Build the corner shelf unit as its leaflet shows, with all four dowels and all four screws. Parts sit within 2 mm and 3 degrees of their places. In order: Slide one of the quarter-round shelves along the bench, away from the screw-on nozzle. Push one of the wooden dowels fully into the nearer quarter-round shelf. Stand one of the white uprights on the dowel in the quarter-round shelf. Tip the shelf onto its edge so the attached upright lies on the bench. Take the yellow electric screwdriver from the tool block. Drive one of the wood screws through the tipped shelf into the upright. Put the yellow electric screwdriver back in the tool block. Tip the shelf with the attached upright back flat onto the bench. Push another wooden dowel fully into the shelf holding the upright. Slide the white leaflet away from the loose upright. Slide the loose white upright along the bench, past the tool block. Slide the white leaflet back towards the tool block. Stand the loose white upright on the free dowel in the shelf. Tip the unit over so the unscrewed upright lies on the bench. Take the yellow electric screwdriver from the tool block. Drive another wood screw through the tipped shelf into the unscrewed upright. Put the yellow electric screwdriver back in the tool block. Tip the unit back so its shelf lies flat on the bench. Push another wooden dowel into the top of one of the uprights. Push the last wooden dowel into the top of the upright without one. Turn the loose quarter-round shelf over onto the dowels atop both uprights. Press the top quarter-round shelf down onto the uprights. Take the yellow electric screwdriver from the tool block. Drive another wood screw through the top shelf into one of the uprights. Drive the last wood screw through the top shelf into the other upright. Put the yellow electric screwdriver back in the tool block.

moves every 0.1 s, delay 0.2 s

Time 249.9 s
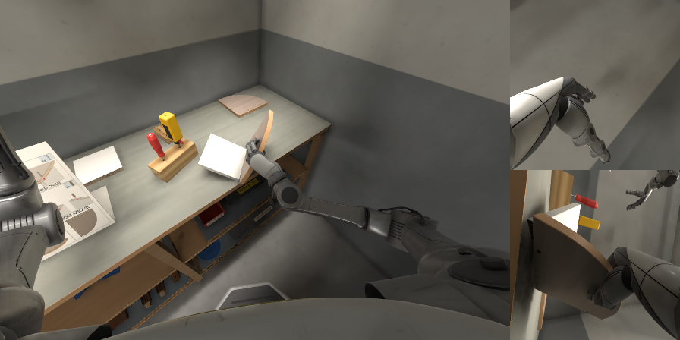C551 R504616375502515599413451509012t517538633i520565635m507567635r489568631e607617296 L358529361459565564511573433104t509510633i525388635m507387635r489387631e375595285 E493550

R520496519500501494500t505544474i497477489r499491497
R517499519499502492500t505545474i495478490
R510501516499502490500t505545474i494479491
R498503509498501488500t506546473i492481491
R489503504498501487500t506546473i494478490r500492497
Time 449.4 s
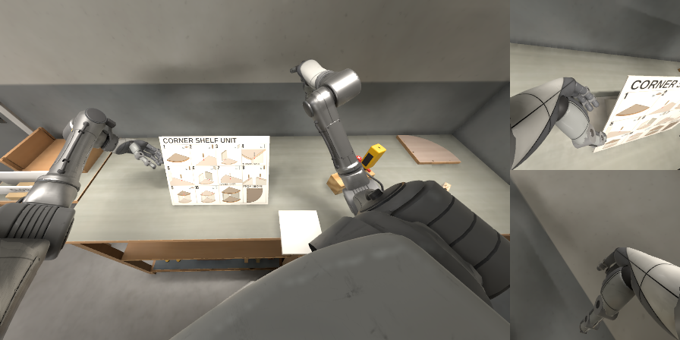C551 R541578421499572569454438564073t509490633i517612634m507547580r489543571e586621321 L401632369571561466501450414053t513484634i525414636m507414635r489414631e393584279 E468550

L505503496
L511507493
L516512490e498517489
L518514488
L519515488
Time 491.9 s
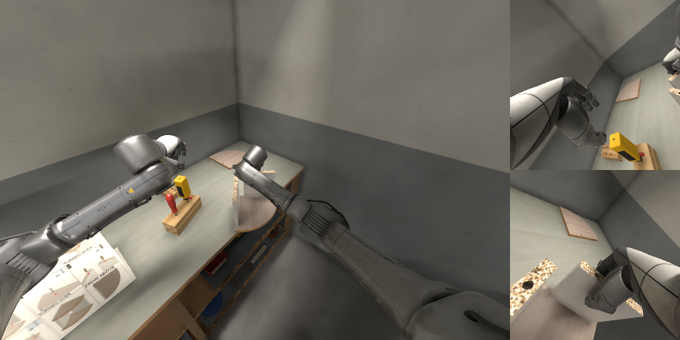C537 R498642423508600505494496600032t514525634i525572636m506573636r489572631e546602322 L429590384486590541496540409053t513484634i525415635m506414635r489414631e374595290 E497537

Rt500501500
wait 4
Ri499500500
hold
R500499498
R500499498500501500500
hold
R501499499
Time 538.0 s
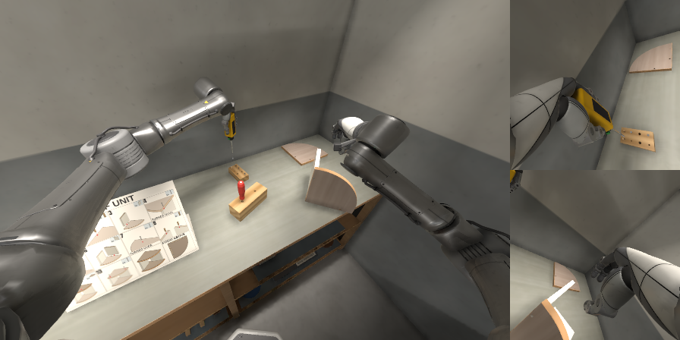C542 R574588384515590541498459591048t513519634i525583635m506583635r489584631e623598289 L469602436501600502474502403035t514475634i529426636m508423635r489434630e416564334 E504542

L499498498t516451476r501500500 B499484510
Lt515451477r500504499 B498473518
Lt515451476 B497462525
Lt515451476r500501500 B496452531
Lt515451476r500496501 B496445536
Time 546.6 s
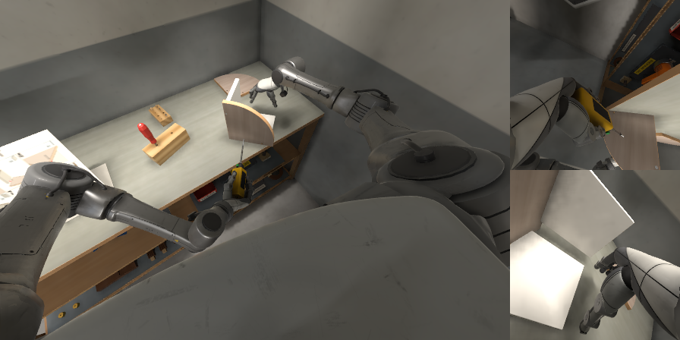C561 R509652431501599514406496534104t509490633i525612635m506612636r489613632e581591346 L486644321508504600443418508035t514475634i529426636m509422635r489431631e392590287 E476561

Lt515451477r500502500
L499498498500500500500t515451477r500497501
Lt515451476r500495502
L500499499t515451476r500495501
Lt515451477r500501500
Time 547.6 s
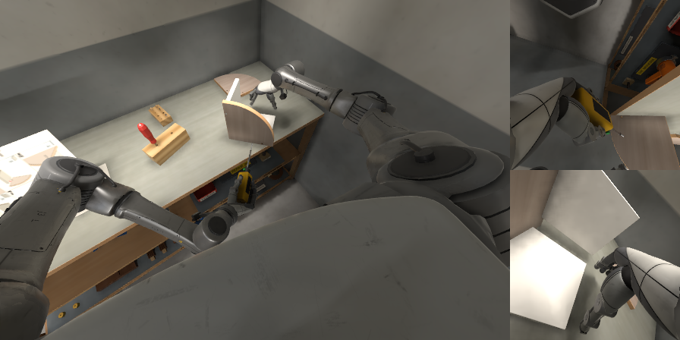C561 R509655431501599514406496534104t509490633i525612635m506612636r489613632e580591345 L489647320515503599449415510035t514475634i529426636m509422635r489435630e396589289 E476561

Lt515451477r500502500
Lt515451477
R499501498 L505510499501502502500t515451476r500498501
R499505498 L512527500501506506500t515451476r500495501
R500507498 L514539505501507507500t515451476
R500507499 L509543512t515451477r500499500e517515500
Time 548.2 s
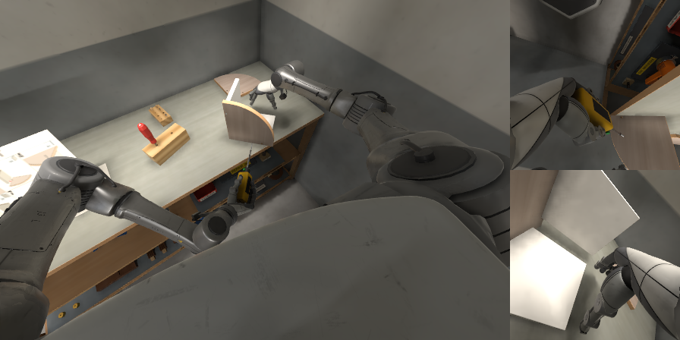C561 R509655431501599514406496534104t509490633i525612635m506612636r489613632e580592346 L490649320516503599450414510035t514475634i529426636m509422635r489435630e396590289 E476561

R500507499 L504537514t515451477r500506498e512513498
R499506498 L501526511t515451477e508510497
R499503498 L500514505t515451476r500503499e504505498
R499501498 L500505501t515451476r500497501e502501500
R500499498 Lt515451477r500495502e501499501
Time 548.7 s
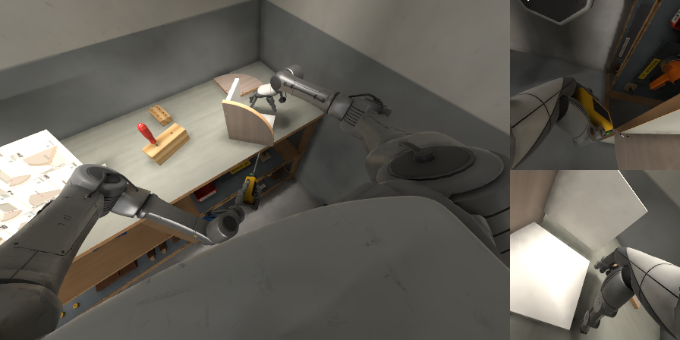C561 R509659431501599514406496534104t509490633i525612635m506612636r489613632e579593345 L494668325521503598456411512035t514475634i529425636m509422635r489436630e404598288 E476561

Lt515451477r500497501
Lt515451477r500501500
L500498502t515451476
L502497508500500499500t515451476
L503497512t515451476r500498500
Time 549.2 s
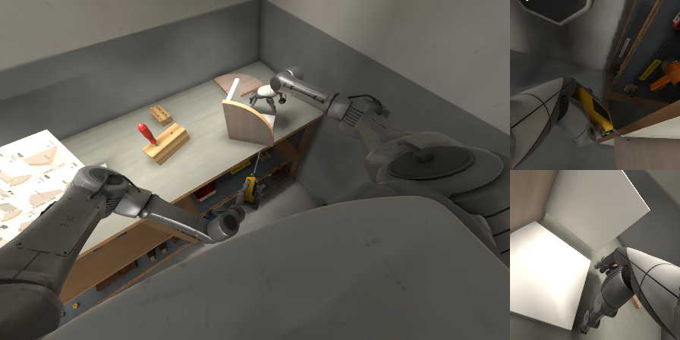C561 R509660431501599514406496534104t509490633i525612635m506612636r489613632e578594345 L495670326521503598456411513035t514475634i529425636m509422635r489433631e405598289 E476561

L502497512499500499500t515451477r500497501
L502497512499500499500t515451477r500498500
L502497512500500499500t515451476r500503499
L502498508t515451476
L501498503t515451476r500504499
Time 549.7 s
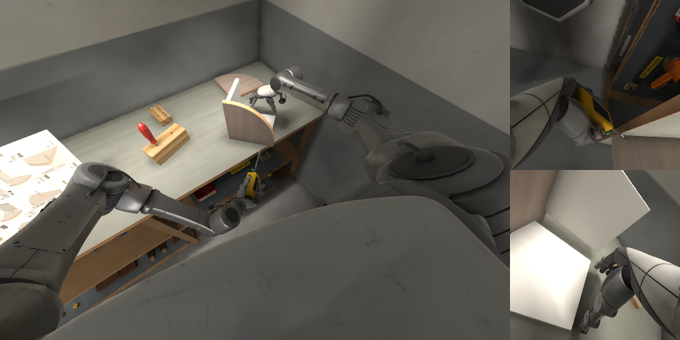C561 R509660431501599514406496534104t509490633i525612635m506612636r489613632e578594345 L496669332521504598455412513035t514475634i529425636m509422635r489432631e405597290 E476561

Lt515451477r500499500
Lt515451476r500497501
Lt515451476
L499499499t515451476r500501500
L499500499t515451477
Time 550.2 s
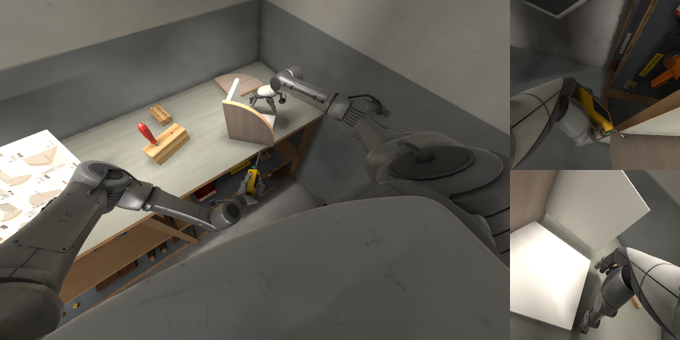C561 R509660431501599514406496534104t509490633i525612635m506612636r489613632e578594345 L497669335521503598454412513035t514475634i529425636m509422635r489434630e406596291 E476561

Lt515451477
Lt515451476r500498500
L500499499t515451476r500497501
Lt515451476r500498500
Lt515451477r500503499
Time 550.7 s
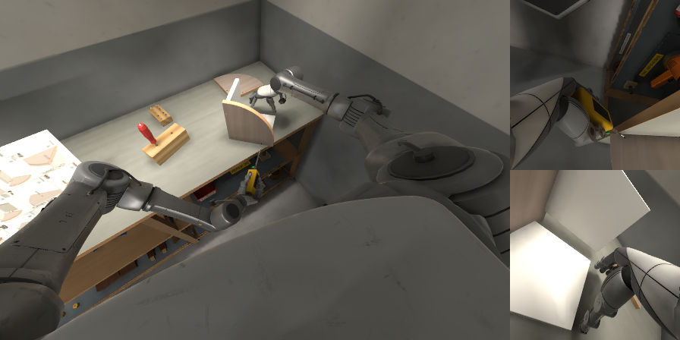C561 R509660431501599514406496534104t509490633i525612635m506612636r489613632e578594345 L496669335521503598454412513035t514475634i529425636m509422635r489434630e406596290 E476561

L500498500t515451477
L501498503t515451476r500504499
L501499505t515451476r500500501
L501499505t515451476r500497501
L501498504t515451477r500495502
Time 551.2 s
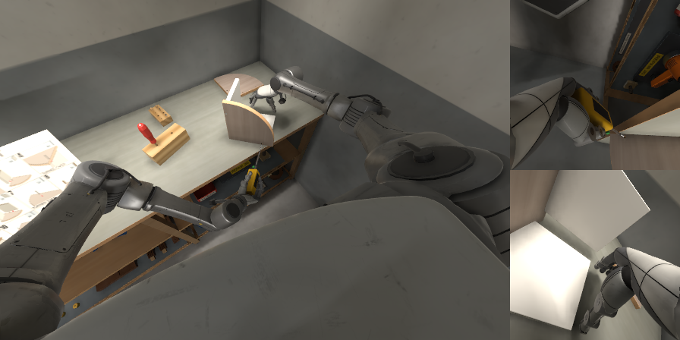C561 R509660431501599514406496534104t509490633i525612635m506612636r489613632e578594345 L497669336521503598454412513035t514475634i529425636m509422635r489436630e406596291 E476561

Lt515451477
Lt515451476r500500499
Lt515451476r500501499
Lt515451476r500502499
R499503499 L499499500t515451477r500505499
R499509500 L500499501t515451477r500504499
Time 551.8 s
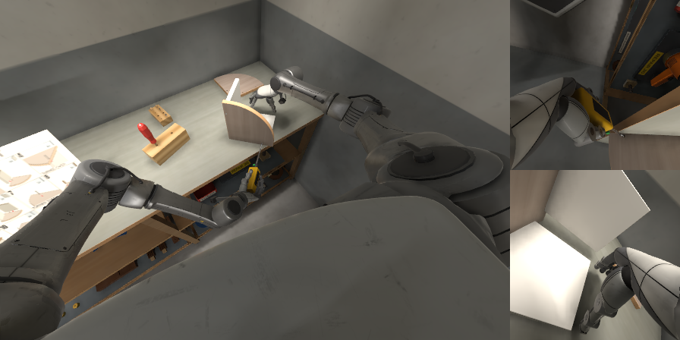C561 R509660431501599514406496534104t509490633i525612635m506612636r489613632e578594345 L497669338521504598454412513035t514475634i529425636m509422635r489433630e407596291 E476561

R499514500 L500500502t515451477r500501500
R500515500 L501500503t515451476r500494502
R499511499 Lt515451476e502497503
R500504498 L500498500t515451477r500496501
Lt515451477r500502499
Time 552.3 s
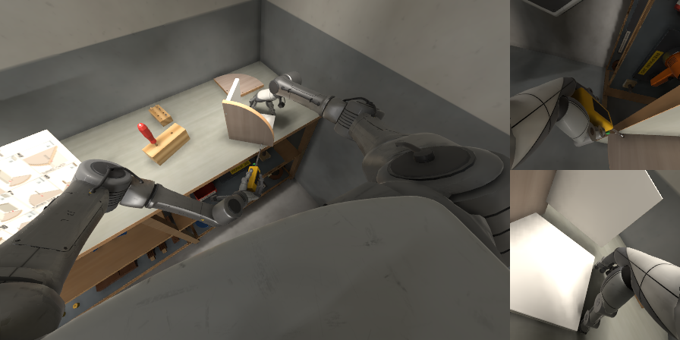C561 R509667432501599514406496534104t509490633i525612635m506612636r489613632e575596345 L497670339521504598454412513035t514475634i529425636m509422635r489432631e408596292 E476561

Lt515451477r500505498
Lt515451476r500505498
L500499500t515451476r500502499
L500499503t515451477r500499501
L501498505t515451477
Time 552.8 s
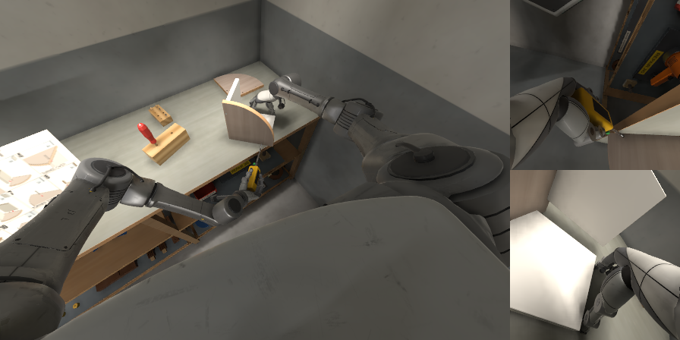C561 R509667432501599514406496534104t509490633i525612635m506612636r489613632e575596345 L497670339521504598454412513035t514475634i529425636m509422635r489436629e408595292 E476561

L501498506t515451477
L501498506t515451476r500497501
L501499506t515451476r500496501
L501498506t515451477
L501498507t515451477r500501499
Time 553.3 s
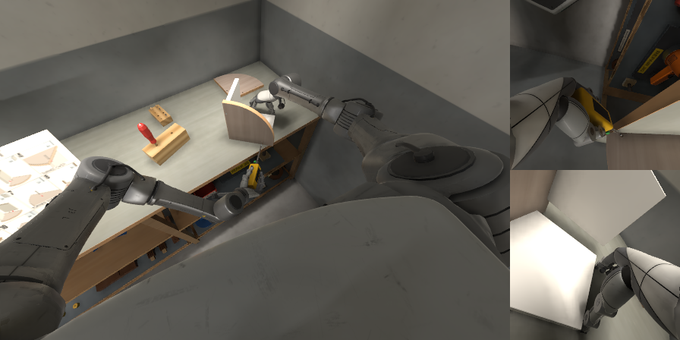C561 R509667432501599514406496534104t509490633i525612635m506612636r489613632e575596345 L498670343522504598454412513035t514475634i529425636m509422635r489432631e409595293 E476561

L501498507500500500500t515451477r500505498
L501498508t515451477r500506498
L501498508t515451477
L501498508t515451477r500499501
Rt500498499 L501498508t515451477r500495502
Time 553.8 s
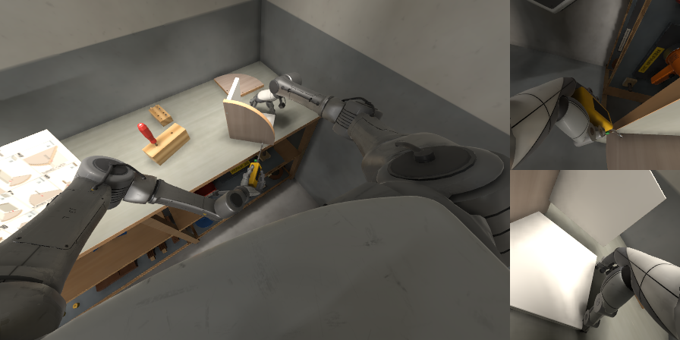C561 R509667433501599515405496532104t509491633i525612635m506612636r489613632e574596345 L499670344522504598454412514035t514475634i529425636m509422635r489436630e409595293 E476561

L501497509t506452478i493529489m497517495r500494502
L501497509t506452478
L501497509t506452478r500501499
L501497509t506452478r500504498
Rt500497499 L501497509t506453478i496531488r500505498
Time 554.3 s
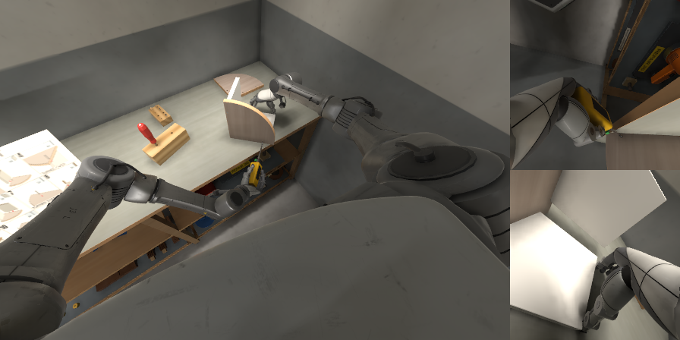C561 R509667433501599515405496531104t509491633i524612635m506612636r489613632e574596345 L499670345522504598454413514035t515474633i526424636m507422635r489431631e410595293 E476561

L501497509t506453478r500505499
Ri501501500 L501497509t506453478
L501497509t506453478r500499501
Rt500498499 L501497510t506453478r500494502
Rt500499499i502502500 Lt506453478
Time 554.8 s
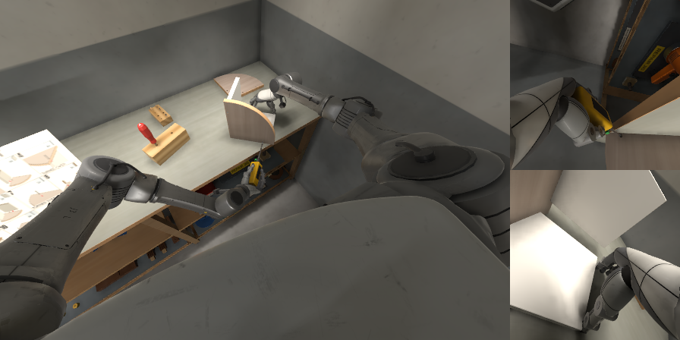C561 R509667433501599515405496531104t509490633i524612635m506612636r489613632e574596345 L499670345522504598453413514035t515474633i527424636m507422635r489437630e410595293 E476561

Rt500501500 L501497510t506453478
Rt500502501 Lt506453478r500501499
Rt500503501 L501497509t506453478r500504499
L501497510t506453478r500504498
Lt506453478r500503499
